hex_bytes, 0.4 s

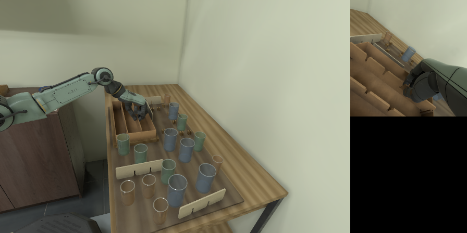R -146 452 737, 7 100 3, 92 -8 39, 0, tips 19 47 148, 30 65 149, 7 65 149, -13 52 68. Base. Camera 1331, 5 50 86, 99 -10 0

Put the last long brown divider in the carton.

7FE7F78C67FA8197E6FFF800800800800800800800800800800800800800800800
